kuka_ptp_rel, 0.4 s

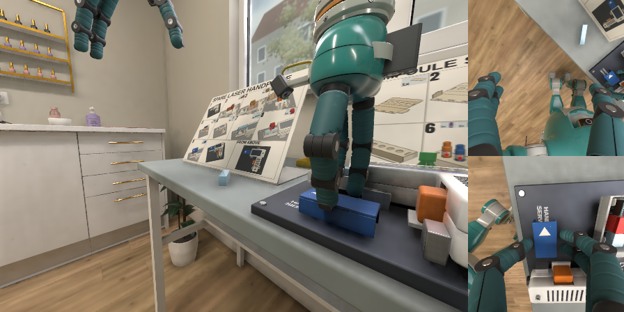R joints 134 60 -76 136 105 -85 144, 347 -71 45, -1 1 -100, 78 -62 -1, 40, tips 0 -29 145, 12 28 147, -12 28 147. L joints 144 81 -60 114 -55 113 -15, 407 205 241, 0 0 -100, 0 -100 0, 126, tips 0 75 145, 12 -74 147, -12 -74 147. Torso joints 229. Base. Camera 175 13 96, 98 14 -12, 14 -99 0

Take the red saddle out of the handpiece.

R: PTP_REL {A1 2.36, A2 3.74, A3 3.37, A4 -9.05, A5 5.71, A6 -6.09, A7 -19.11}
R: GRIP(40.7)
L: PTP_REL {A1 -0.22, A2 -0.06, A3 -0.11, A4 0.03, A5 -0.17, A6 -0.16, A7 -0.08}
SET_torso({t1 1.2})
